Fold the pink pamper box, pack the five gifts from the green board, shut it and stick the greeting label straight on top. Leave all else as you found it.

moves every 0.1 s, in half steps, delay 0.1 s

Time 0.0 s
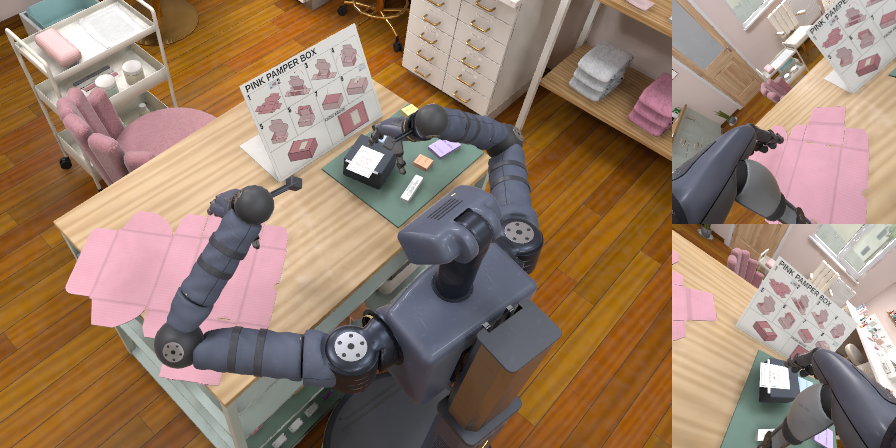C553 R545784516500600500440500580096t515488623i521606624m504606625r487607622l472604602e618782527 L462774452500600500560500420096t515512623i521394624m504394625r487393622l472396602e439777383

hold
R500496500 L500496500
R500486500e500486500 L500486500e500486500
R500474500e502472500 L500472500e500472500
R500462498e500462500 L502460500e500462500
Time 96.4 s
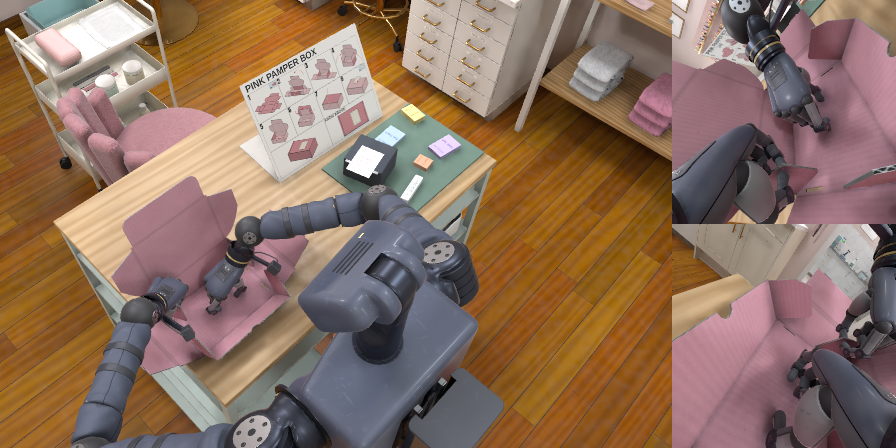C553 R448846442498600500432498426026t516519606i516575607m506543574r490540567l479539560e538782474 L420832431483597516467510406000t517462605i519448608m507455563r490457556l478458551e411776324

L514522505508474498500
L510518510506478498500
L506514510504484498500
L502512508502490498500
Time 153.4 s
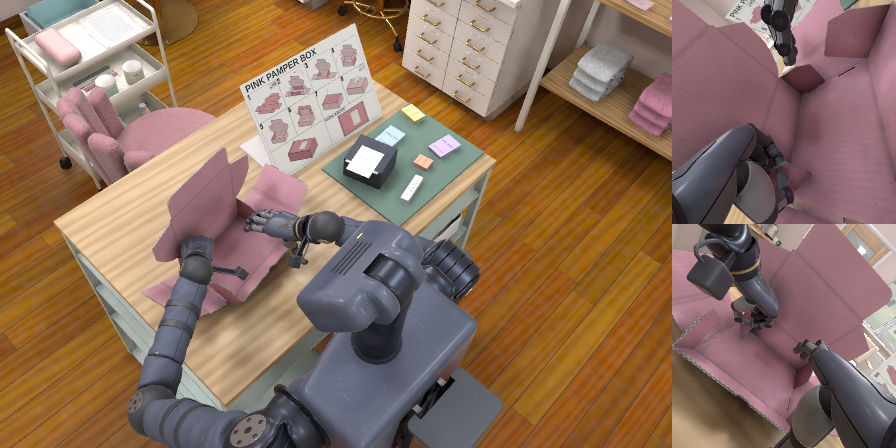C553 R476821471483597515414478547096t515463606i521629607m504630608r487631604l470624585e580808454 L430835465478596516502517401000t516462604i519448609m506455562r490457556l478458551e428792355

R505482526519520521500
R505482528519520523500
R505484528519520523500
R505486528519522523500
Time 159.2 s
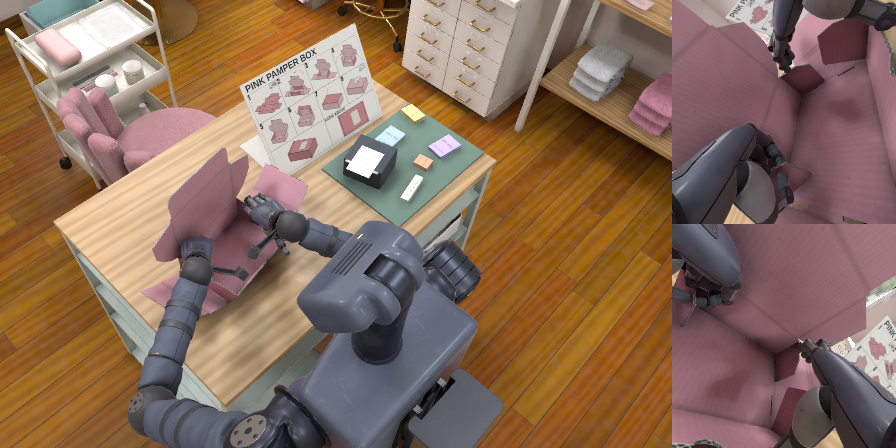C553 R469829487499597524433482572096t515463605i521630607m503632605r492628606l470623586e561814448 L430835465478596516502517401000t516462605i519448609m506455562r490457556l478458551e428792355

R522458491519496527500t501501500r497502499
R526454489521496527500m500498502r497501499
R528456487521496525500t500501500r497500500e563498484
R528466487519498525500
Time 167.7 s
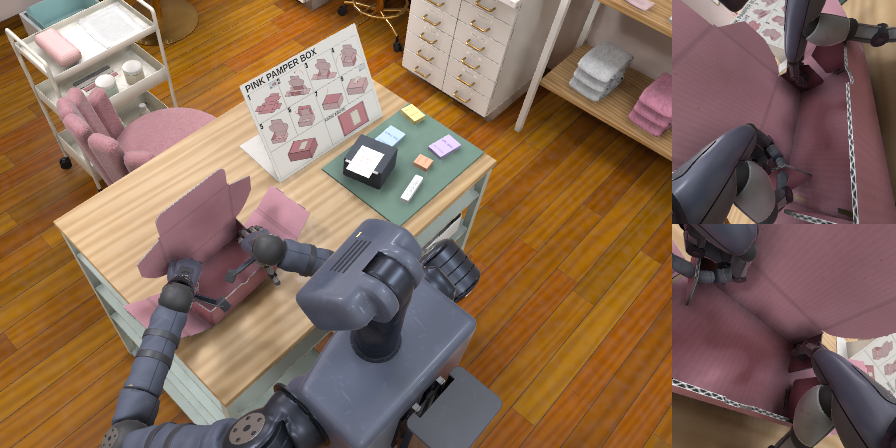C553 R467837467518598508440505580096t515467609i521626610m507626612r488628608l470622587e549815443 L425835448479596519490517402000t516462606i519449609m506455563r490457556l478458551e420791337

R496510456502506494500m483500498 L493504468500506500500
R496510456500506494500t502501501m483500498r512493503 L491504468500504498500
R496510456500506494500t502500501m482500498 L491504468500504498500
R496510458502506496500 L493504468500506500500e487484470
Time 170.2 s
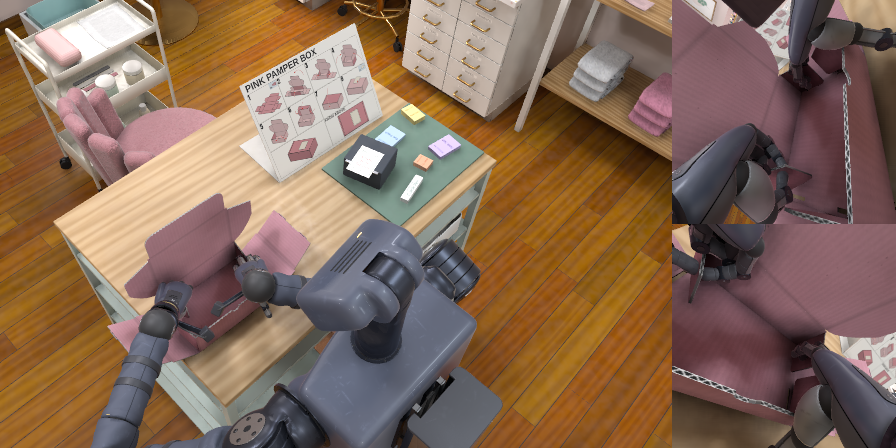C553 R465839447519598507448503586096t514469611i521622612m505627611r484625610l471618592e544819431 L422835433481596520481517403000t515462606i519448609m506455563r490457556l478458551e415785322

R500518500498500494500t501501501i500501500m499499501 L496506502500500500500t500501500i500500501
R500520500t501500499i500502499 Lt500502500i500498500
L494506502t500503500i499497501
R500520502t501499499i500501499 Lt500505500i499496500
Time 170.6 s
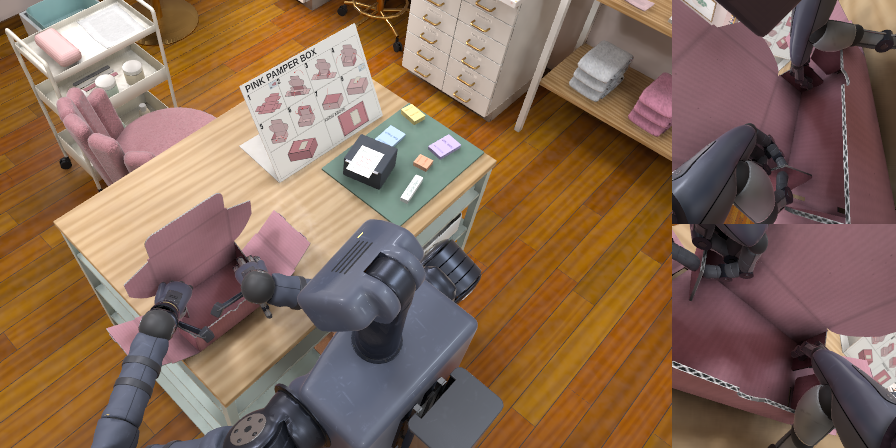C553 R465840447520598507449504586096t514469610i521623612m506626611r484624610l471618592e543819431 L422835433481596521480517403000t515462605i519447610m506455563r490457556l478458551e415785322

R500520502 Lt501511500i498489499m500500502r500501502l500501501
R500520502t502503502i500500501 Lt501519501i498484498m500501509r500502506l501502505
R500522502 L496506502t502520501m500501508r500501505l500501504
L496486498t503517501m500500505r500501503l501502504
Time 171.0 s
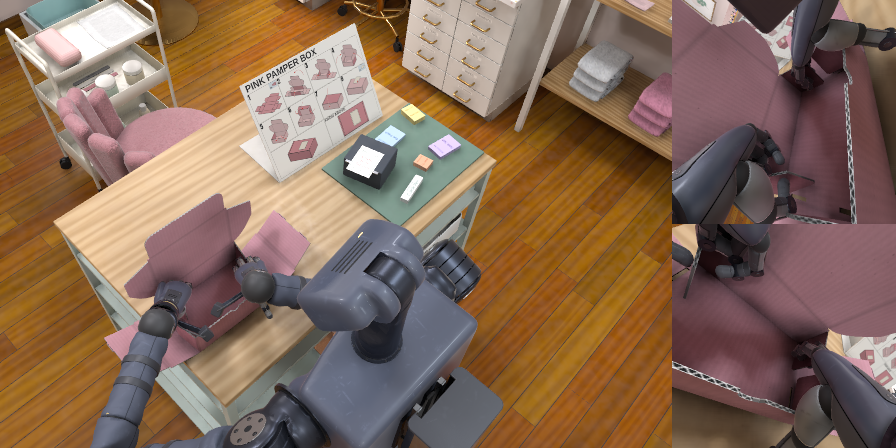C553 R465840447519598507448504585096t513467609i521624612m506627611r485623611l471618592e543819431 L421835433481596520480517403014t514474605i517434608m507456566r490459560l478460554e415785322

Ri500499500 L492460494t505512500m499502508r500500502l501501504
L486440491498504498500t505508499m499500506r500500502l501501504
Rt503503503 L485438485496512494500t504502499m500500504r500500502
L483450481492518492500t500493499m500499501r500500502
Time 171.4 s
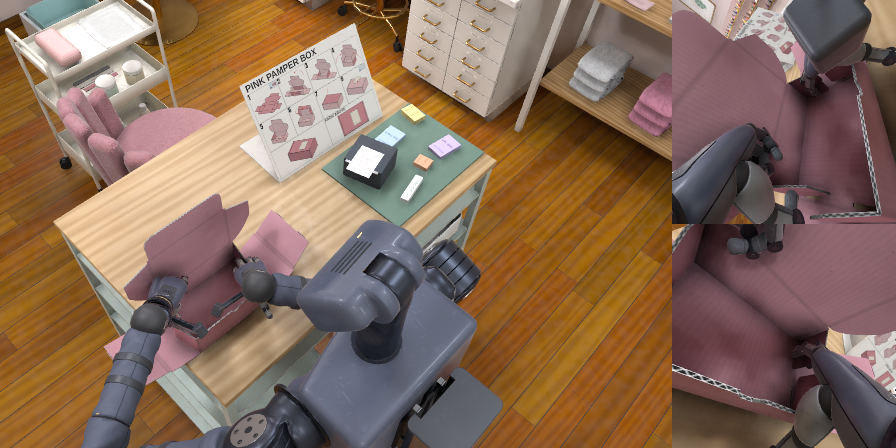C553 R465840447519598506447505585096t513468609i521623612m507627611r485623611l471618591e544819431 L420825431483596520477516404028t519486607i517430608m506457574r490459563l479461558e413781320

Rt502503502 L483466475490524490500t498491499r500500502
Rt502502501i500501500 L483472473490526488500t498492499
R502522504t502501500i500501499 L483472475489528486500
Ri500501499m497499500 L485472475487528486500r500501501
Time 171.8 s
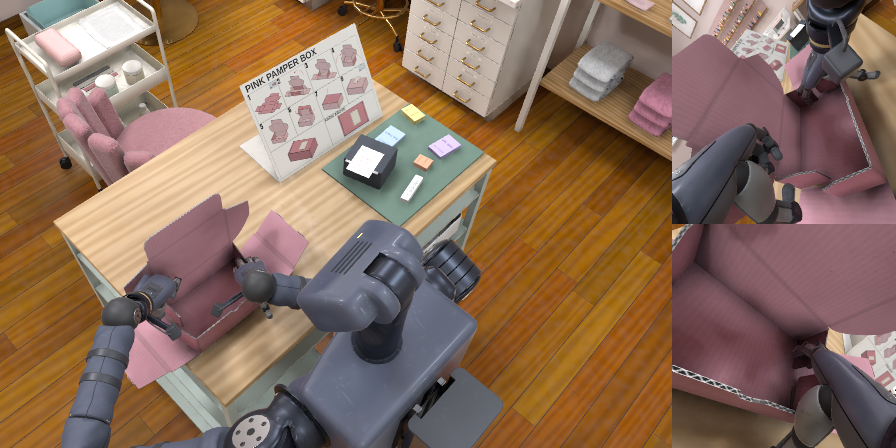C553 R465840447519598506448505585096t512467609i521624612m507627611r485623612l471618591e543819431 L418817424493599515461511409020t517478606i517430608m506456575r490459565l479461559e409772317

Rt503501501 L485472475488528488500
Rt503503502 L487478480492524490500
Rt503504503i500499501m497498501 L491486486494516492500
L494492494496510494500
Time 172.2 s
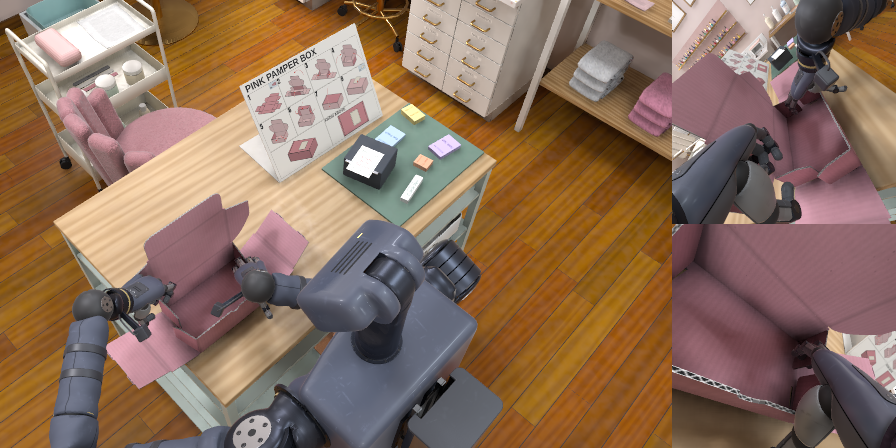C553 R465840447519598506448505585096t512467609i521624611m507627611r485623612l471618591e543819431 L416811418504600508444509417019t517477606i517430608m506456575r490460566l479461559e408768318

hold
hold
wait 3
Rm497499501 L498502502
L498500502
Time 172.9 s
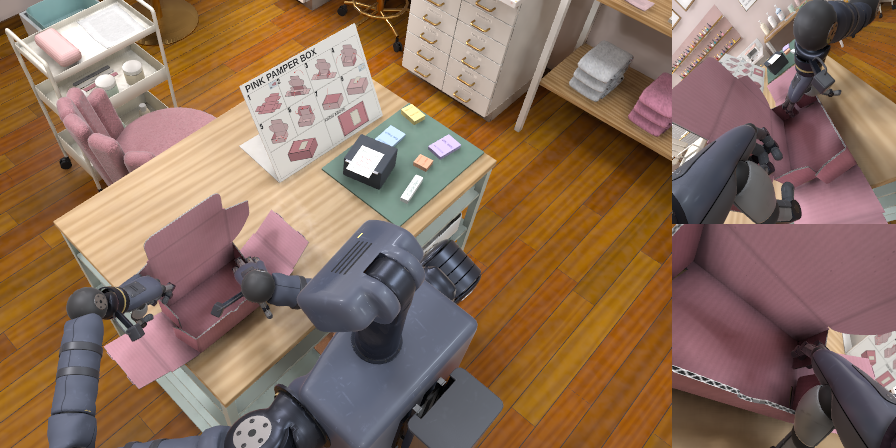C553 R465840447519598506448505585096t513467609i521623612m507627611r485623612l471618591e543819431 L416810418505600508443509418019t517477606i517430608m506456575r490460566l479461559e407768319

Rt502502502i500501500
L498502504
hold
Rt502501500i500501499
Lt500500501
Rt503501500 Lt500503506i500495507m500500506r500500502l500500501
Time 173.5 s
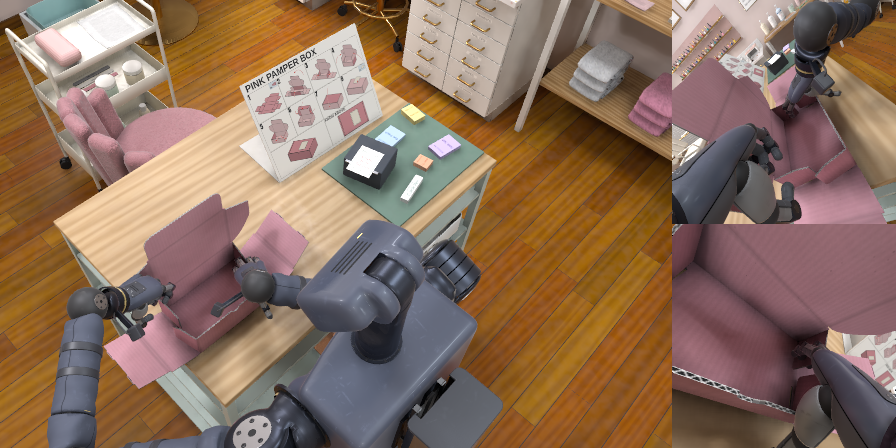C553 R465840447519598506448505585096t512467609i521625611m507627611r485622612l471618591e543819431 L416810417505600508443509418019t517477606i517430608m506456575r490460566l479461559e407768318

Lt501514515i500483516m499494525r500500519l501503507
Lt500526516i503471515m498469544r498486543l500496531
Lt499530510i504473507m498444542r495449552l496468547
Li504484501m499450523r497436535l492438535
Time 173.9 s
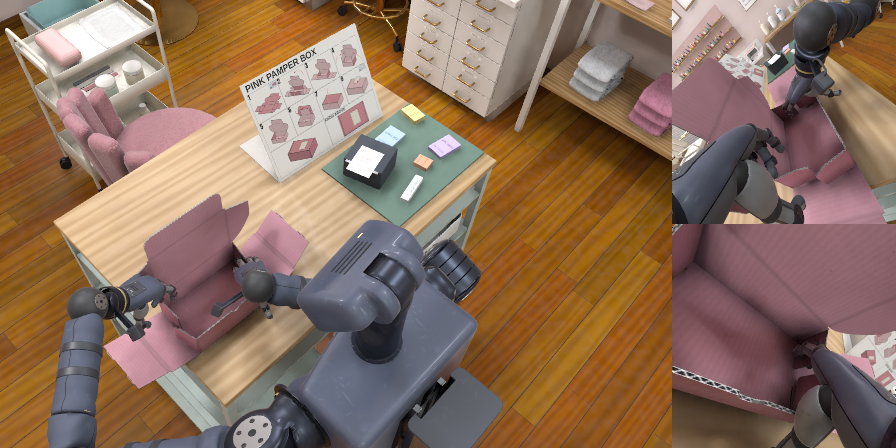C553 R465840447519598506448505585096t513466608i521625611m507627611r485622612l471618591e543819431 L416810417505600508443509418059t518496623i518405625m504440612r489455599l480463581e407768319

Lt498509499i502494499m501467505r500455512l491442512
Lt498504499m500486500r502480499l497467496
Lm500493500r501491498l501489495
Ll501494497
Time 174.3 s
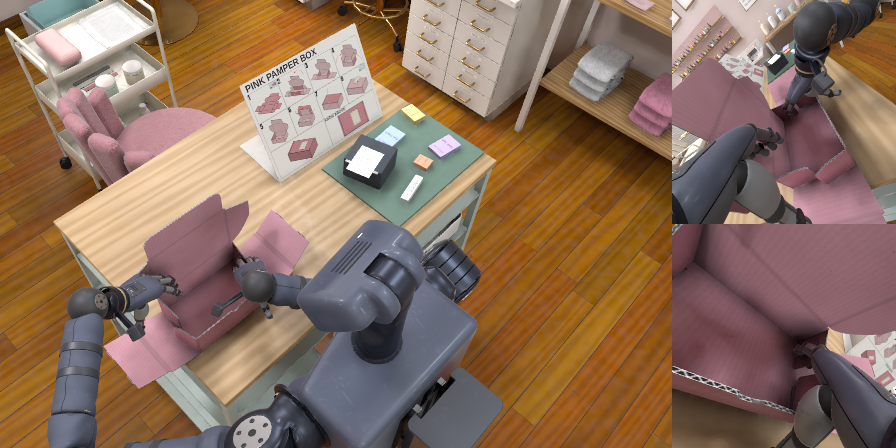C553 R465840447519598506448505585096t513466608i521625611m507627611r485622612l471618591e543819431 L416810417505600507443509418096t515512623i521395624m504395626r488398623l471400605e407768319

Rt502504504i500499501
Rt502505504i500498501 Lt500498501i500503501m500501500r500501500l500499499
L496504496496502502500t500490502i500515502m500510500r500510500l500507504
L497506486492506504500t500488501i500516501m500512499r500512500l500508504
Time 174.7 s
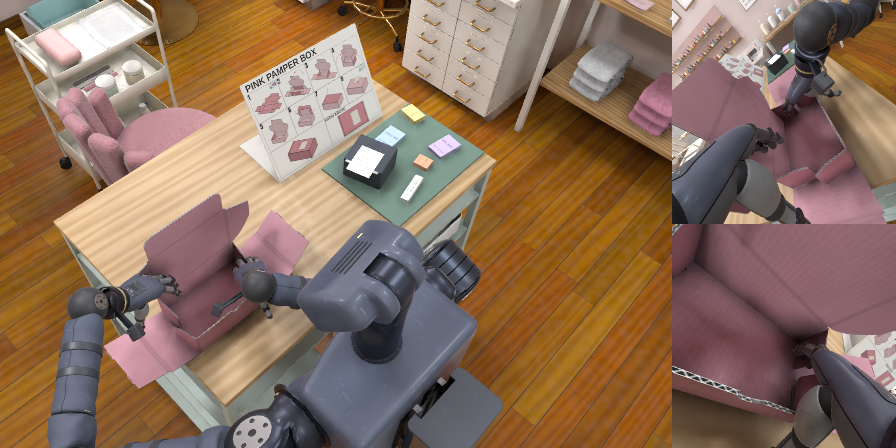C553 R465840447519598506448505585096t513467610i521624612m507627611r485622612l471618591e543819431 L416810417505600507443509418096t515512623i521396624m504395626r488395622l472397603e407768319

L497508482492508506500t500487501i500513500m500511500r500512500
Rt503502501i500501499 L497508480492508506500i500510500m500512500r500512500l501507503
R502524504t503501501 L497508480490508506500i500512500m500512500r500512500l501509503
L497508480490508506500t500497498i500512500m500512500r500512500l501517502
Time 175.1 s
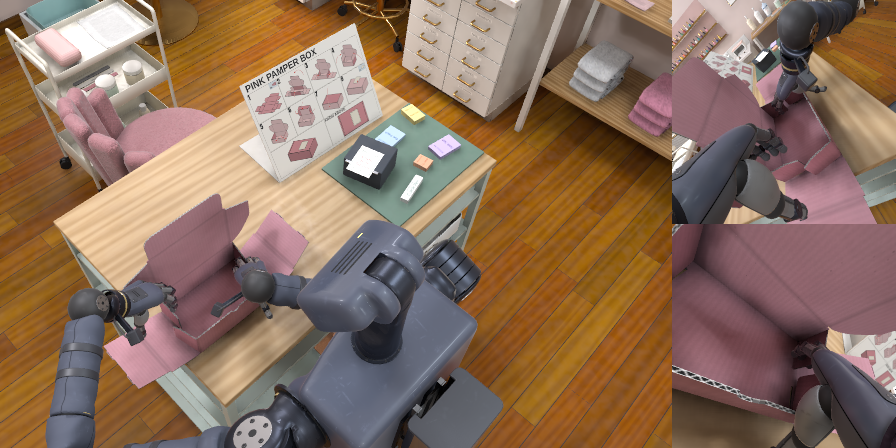C553 R465840447519598506448505585096t512467609i521624611m507627611r485623612l471618591e543819431 L416812411499600500437500422066t515496625i521417626m504413625r488414622l472408608e407766317

Rt503502502 L497508482492508506500t500492499i500512500m500512500r500512500l500515501
L497510482492508506500t500490500i500505500m500512500r500512500l500511500e498488494
L497512482490508506500t500489500i500505500m500505500r500505500
Rt502502501 L497514484492506506500t500489500m500505500r500505500l500505500
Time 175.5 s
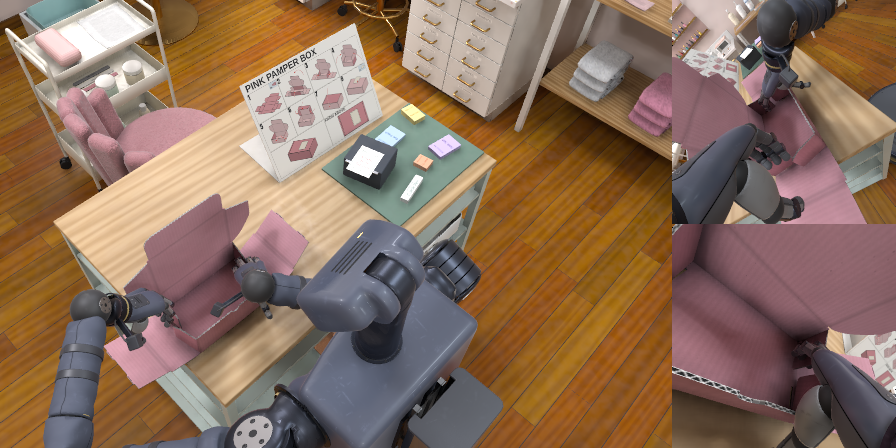C553 R464840447519598506448505585096t513467610i521624611m507627611r485622612l471618591e543819431 L416813407494600495433493426047t515488624i521428625m504426625r488427622l473424609e407765316

L498518488494506504500t500493500i500501500m500501500l500503500
L498522492494504502500t501489498i500507498m500506499
L498526496496502502500t500497500i500501500m500502500
Rt503503502 L498528498498502502500t501490498i500505499m500503499
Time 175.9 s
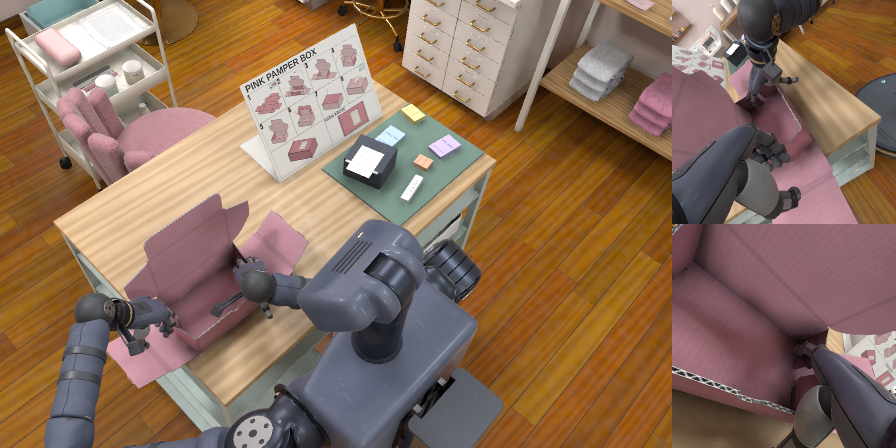C553 R465840447519598506448505585096t512467609i521624611m507627611r485623612l471618591e544819431 L416817403491599491431487429029t515476624i521433624m504431625r488430622l473427609e407765315

Ri500500501 L498528500t500502501i500497501m500499500
L498526504t500501501
L496526504
L496526504
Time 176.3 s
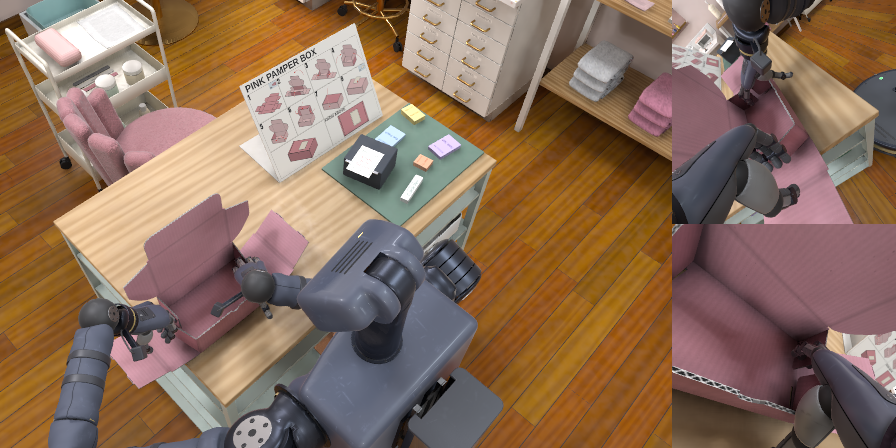C553 R465840447519598506448505585096t512467609i521624612m507627611r485623612l471618591e544819431 L416823403490599491431486429031t515476625i521431625m504430625r488430622l473427609e408767315

Rt503502501i500500499 L498528504
Rt503501501i500501499 L498526504
L498522504
Rt503503502i500500501 L498518504
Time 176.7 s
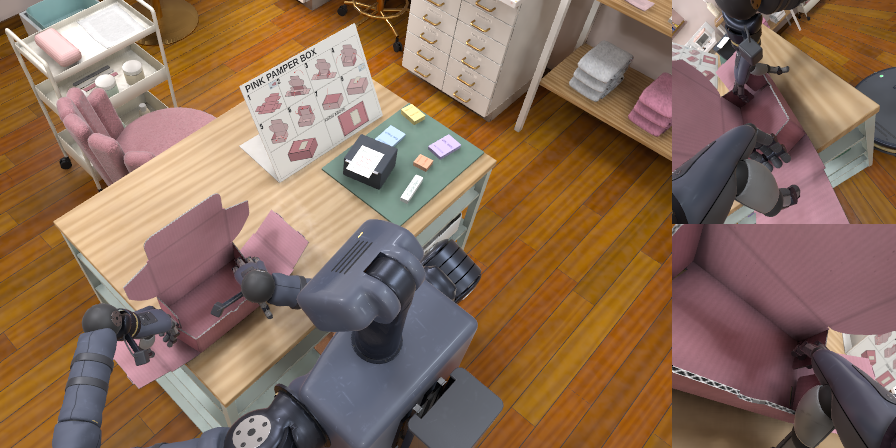C553 R465840447519598506448505585096t513466608i521625611m507627611r485623612l471618591e544819431 L416827403490599491431486429031t515476625i521431625m504430625r488430622l473427609e408769316

Rt502504503i500499501 L504512510
Ri500499500 L513508520
Rt503502502 L517506525
Ri500501499 L517504523
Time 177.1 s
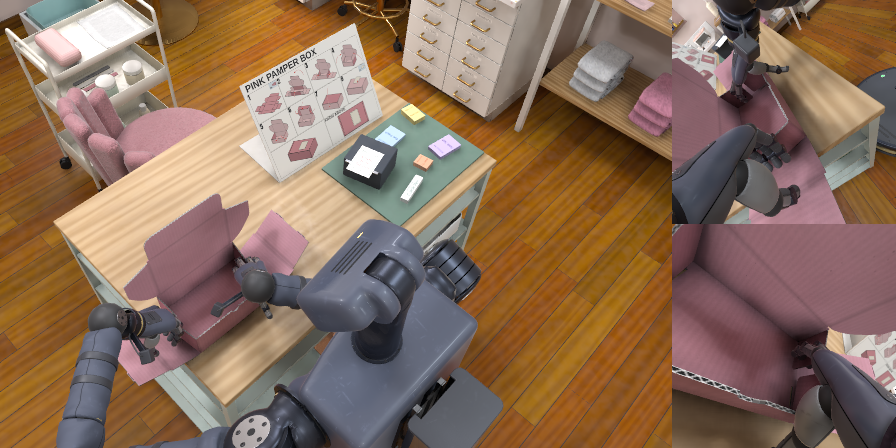C553 R465840447519598506448505585096t512467610i521624612m507627611r485623612l471618591e544819431 L418829406490599491431486429031t515476625i521431625m504430625r488430622l473427609e408771317

R502526504t503501500 L515502521
L513502520m500500501
L509502514
Rt503504503 L500502506
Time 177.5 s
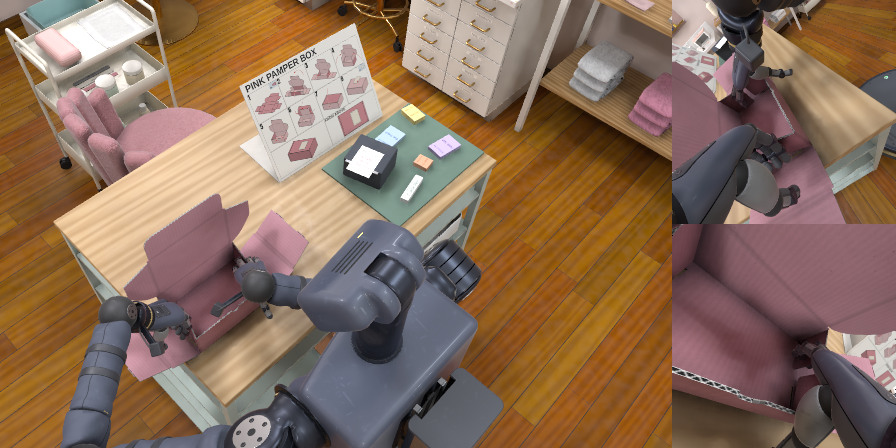C553 R464840447519598506448505585096t512466608i521625611m507627611r485622612l471618591e544819431 L422829409490599491431486429031t515476625i521431625m504430625r488430622l473427609e409772321

Rt503505504i500499501 L492478498e494484494
L486444493e488466492
L480428487500498498500
L473428483504496496500
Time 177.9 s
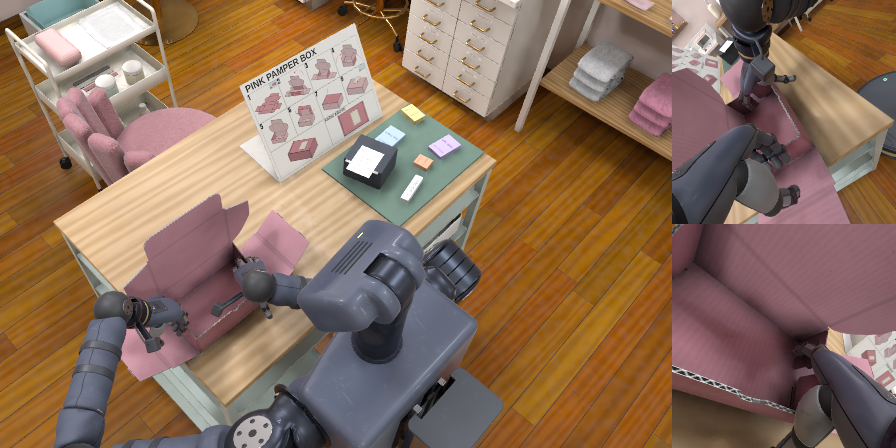C553 R464840447519598506448505585096t513467609i521624612m507627611r485622612l471618591e544819431 L421821408490599491431486429031t515476625i521431625m504430626r488430622l473427609e407768320

L463444479512492492500
Rt502502502 L455464474517488485500
Rt502501501i500501499 L453482472521484483500
Rt502500500 L453490474523484483500
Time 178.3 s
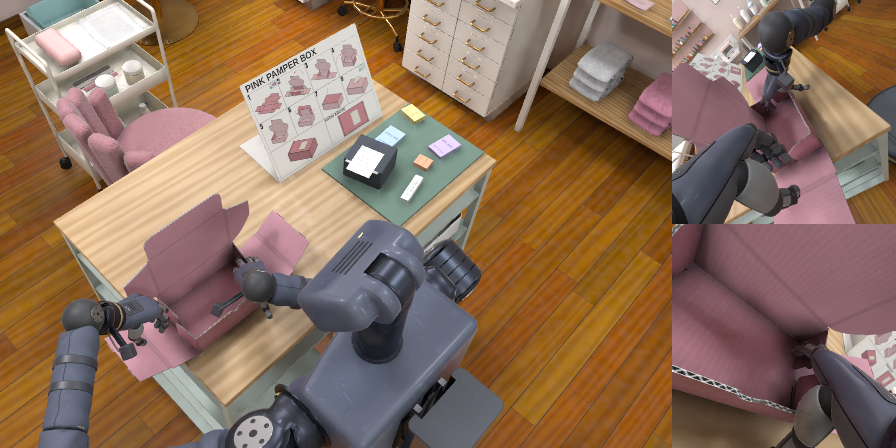C553 R464840447519598506448505585096t512467610i521624612m507627611r485622612l471618591e543819431 L412809402499600503437502422031t515476625i521431625m504430626r488430622l473427609e408764307

Rm497500500l500501500 L453494474521484483500
Ri500501499 L455494474521484483500
L455494474523482483500
Rt503503502l501499501 L455496474523482483500
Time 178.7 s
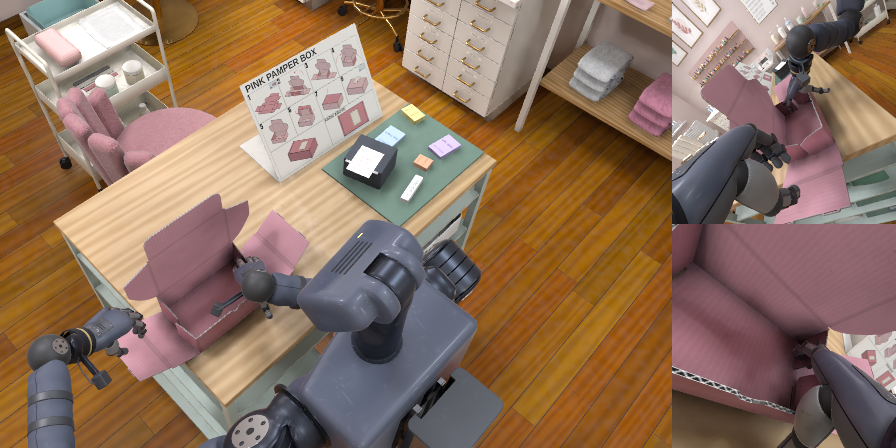C553 R464840447519598506448505585096t512466608i521625610m507626611r485622612l471619591e543819431 L403807396510597522449524417031t515476625i521431625m504430626r488430622l473427609e412764294

Rt503504503i500499501m497499501 L455496474521484483500
Ri500498501 L455494474521484483500
Rt503504503 L467498483516488489500
L486502497506496496500
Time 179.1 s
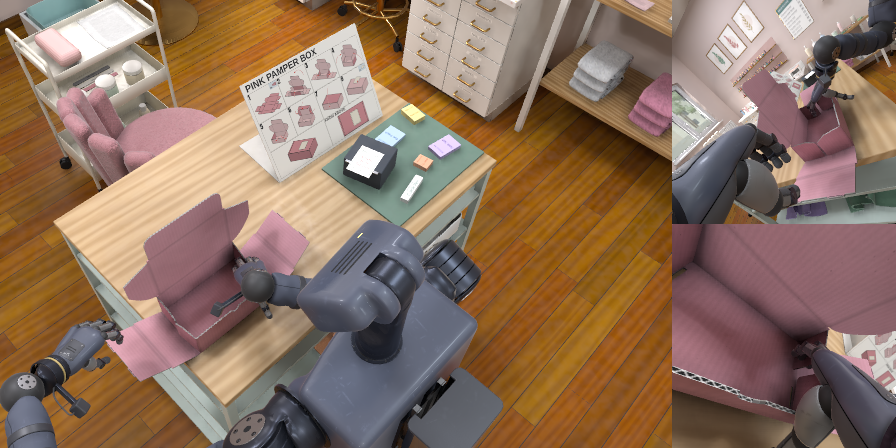C553 R464840447519598506448505585096t512467609i521624611m507626611r485622612l472618591e543819431 L395805390517591537461541417031t515476625i521431625m504430626r488430622l473427609e414765288

hold
Rt503502501i500501500
L496504502t500497500i500502500m500503500r500502500l500501500
L486514495506498496500t500494500i500505500m500506500r500505500l500505500e502498496
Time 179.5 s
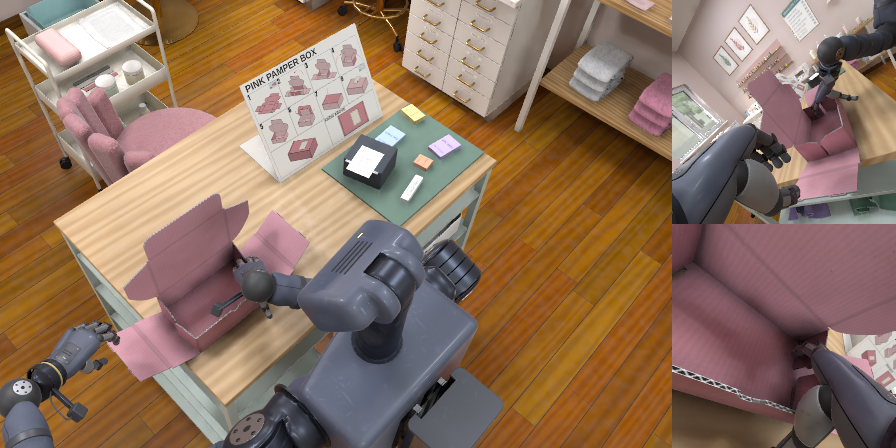C553 R464840447519598506448505585096t512467609i521624611m507626611r485622612l472618591e543819431 L395805390517591539462542418031t515476625i521431625m504430626r488430622l473427609e415765287

L469526483514496493500t500494500m500506500r500505500
L461538477518494491500t500494500i500505500m500506500r500505500l500505500
L463544477520494491500t500495500i500505500m500506500r500505500l500505500
L469552483520496491500t500495500i500505500m500506500r500505500l500505500e516550507
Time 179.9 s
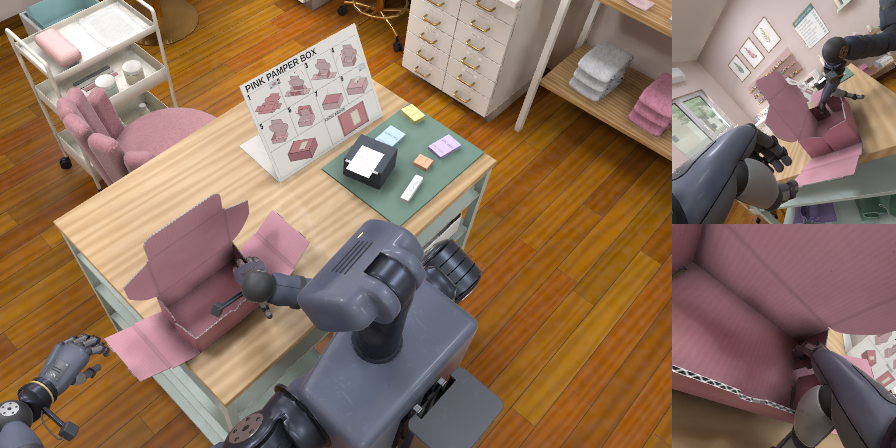C553 R464840447519598506448505585096t512467609i521624611m507627611r485622612l472618591e543819431 L388812385521584551468555423015t515468625i521437626m504439626r488437622l472434609e417769286

L480560491518496491500t500495500i500506500m500506500r500505500l500505500e523568515
L488568496516496493500t500495500i500506500m500506500r500505500l500505500e525572521
L494570500514496495500t500495500i500506500m500506500r500505500l500505500e527570527
L498570504512496496500t500494500i500506500m500505500r500506500l500506500e527568533
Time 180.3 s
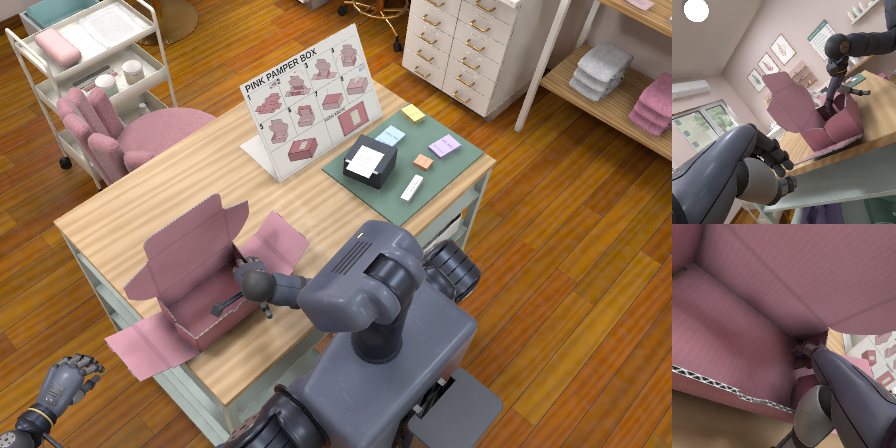C553 R464840447519598506448505585096t512467609i521624611m507626611r485622612l472618591e543819431 L386825384523575562473566430002t515462625i521444626m504446626r488443622l472441609e422785291

R504524504 L498570504508498496500t500495499m500502499r500506500l500506500e527562537
L498568502506498498500t501486495i500508497m500505498l500505500e519550539
L498568504504498498500t503472487i499516493m501508496
L498568504t503473487i499516493m501508496
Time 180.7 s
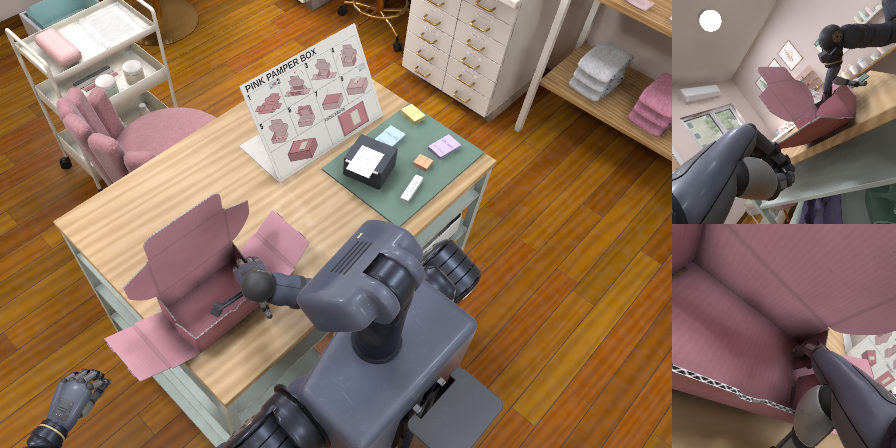C553 R464840447519598506448505585096t513467609i521624611m507627611r485622612l472618591e543819431 L386838384524571567476571433000t515457624i521448626m504450625r488449622l472446609e426794297

L498566504t502483493i499511496m500504498
L509548516498504500500t501494497i498506498m499502499
L525524533498510500500t500502500i497501499m499500500
L536506545498516500500i499502499
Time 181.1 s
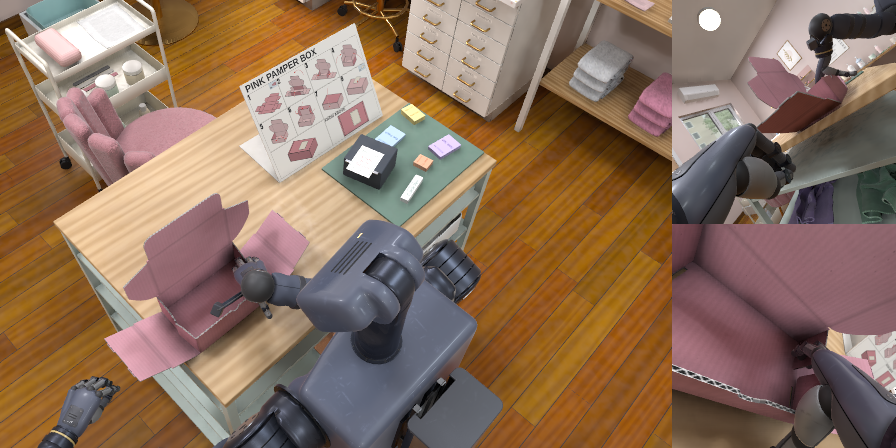C553 R464840447519598506448505585096t513467609i521624611m507627611r485622612l472618591e543819431 L388849386525570566475571434000t515455623i522447626m504451625r488449622l472447609e428799306

L538498547500518500500
L540486549500520500500
L542476550498524500500e489492522
L544466554498526500500t500498499m501500500e485488527
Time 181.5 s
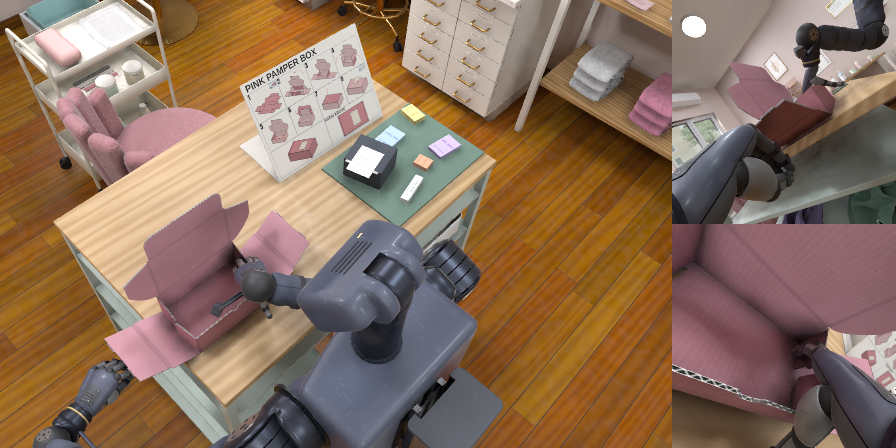C553 R464840447519598506448505585096t513467609i521624611m507627611r485622612l472618591e543819431 L399846397536571561463570439000t515457623i521447626m503451625r488449622l472447609e427799313

L544460554500526498500e487490530
L542464552502526498500
L538472549506524496500
L523486533504516496500
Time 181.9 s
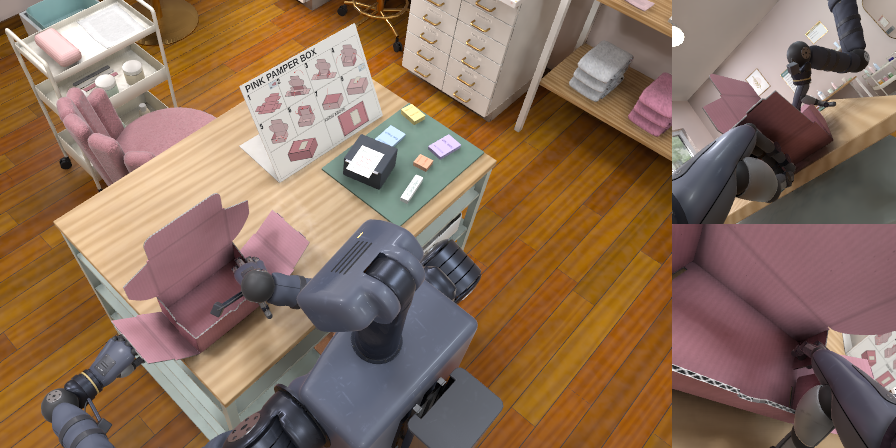C553 R464840447519598506448505585096t513467609i521624611m507627611r485622612l472618591e543819431 L409838408548569554453572449000t515457623i521447626m504450625r488449622l472447609e425798322

L509496516i500503499
L498500504500502498500
hold
hold
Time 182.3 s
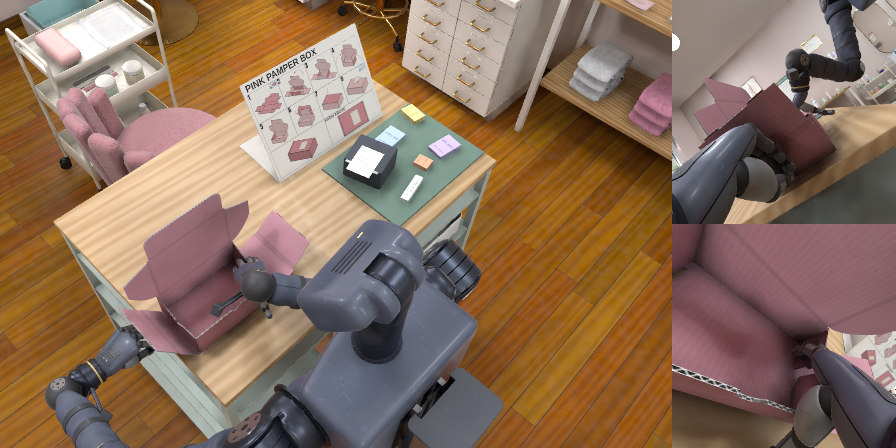C553 R464840447519598506448505585096t513467609i521624611m507627611r485622612l472618591e543819431 L411837409551568553453573451000t515457623i522447626m504450625r488449622l472447609e424798324

L506494510504502496500
L513484518510502492500t500502500i500498500m500496500r500496500l499496501
L513482518512502488500t500515502i501486502m499487502r499488501l499485501
L511482516513502483500t500527501i500476501m500475502r500476501l500475500
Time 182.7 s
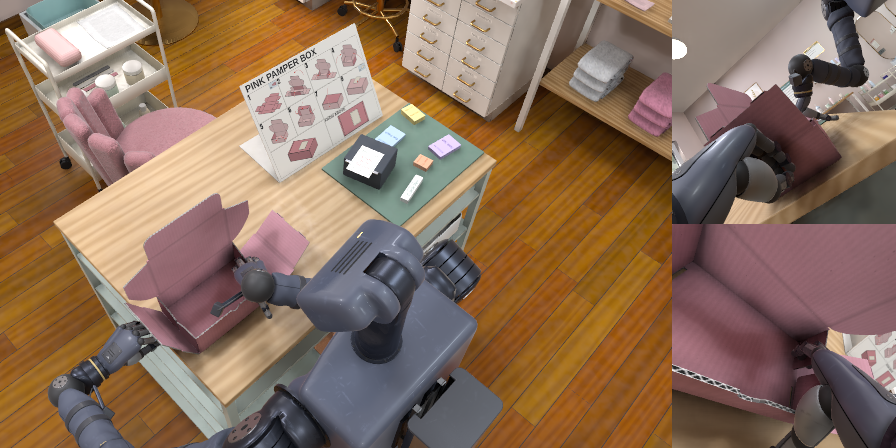C553 R464840447519598506448505585096t513467609i521624611m507627611r485622612l472618591e543819431 L413834411555562556456578456001t515461624i522444626m504446625r487444622l471442610e426799326

L511482516515500483500t500526501i499478500m500474501r500476500l501477499
L509482516515500483500i499485499m500479499
L509480516515500485500i499493499m500485498r500493499l501494499
L509480516514500487500t500502500i499495499m500491498
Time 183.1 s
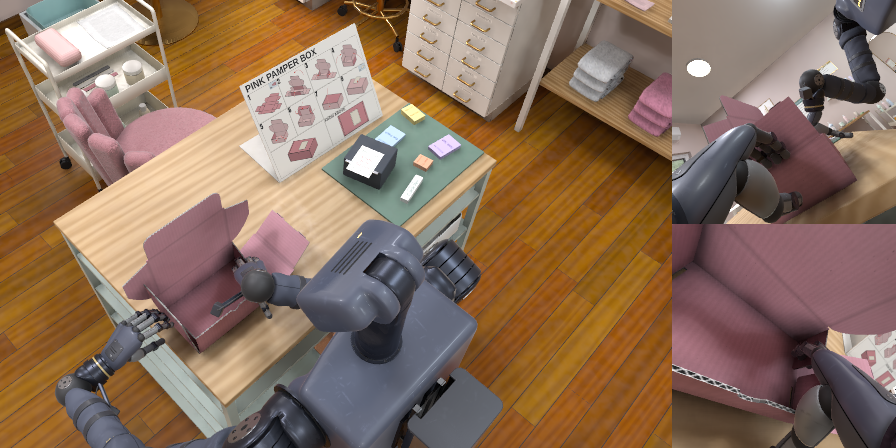C553 R464840447519598506448505585096t513467609i521624611m507626611r485622612l472618591e544819431 L416828414562548563466588466049t515486625i521423626m504420625r487421622l472419609e428801329

L511482516510500490500i499495499m500497499
L513486518506500492500i500494499m500499500
L515488519502500498500m500503501
L515492521498500502500m500504501
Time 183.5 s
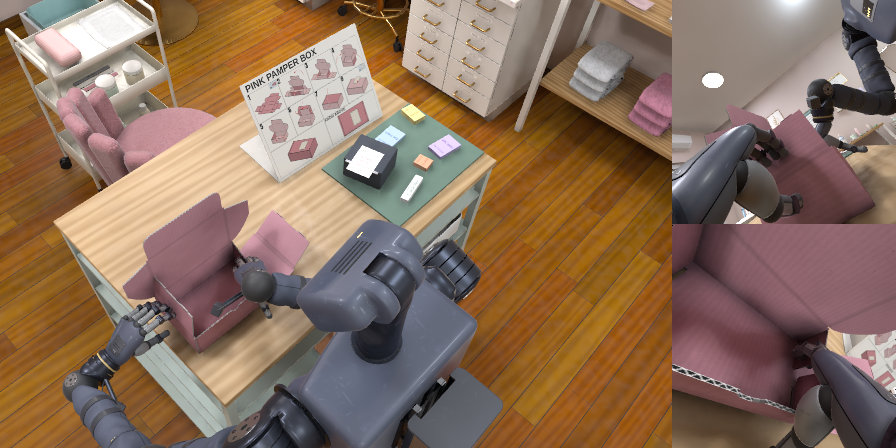C553 R464840447519598506448505585096t513467609i521624611m507627611r485622612l472618591e544819431 L419824417564541565471591471053t515486625i521420624m504417624r487420622l472418609e430803330

L515498521494500506500m500503501e496500488
L517504523490500508500i500498501e493496486
L517510521483500515500i500501501
L515512519479500521500i500502501m500497502
